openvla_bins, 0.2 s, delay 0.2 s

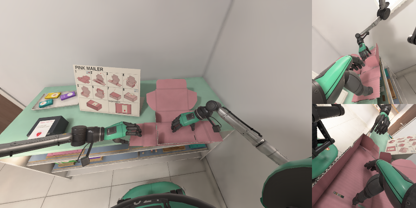R 161 152 614, -1 65 76, -100 3 -5, 96, tips 15 -12 123, 21 106 124, 4 106 125, -13 107 122, -28 104 102. L -116 171 518, 48 47 74, -82 53 20, 69, tips 15 -5 125, 21 -89 125, 4 -89 125, -12 -90 122, -27 -92 108. Base. Head -8 42. Camera 572, 1 -68 -73

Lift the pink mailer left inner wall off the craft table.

128 128 129 128 128 128 255 128 128 128 128 128 128 128 128 128 128 128 128 128 128 128 127 129 129 128 128 128 186 128 128 128 128 128 128 128 128 128 128 128 128 128 128 128 128 128 128 128 128
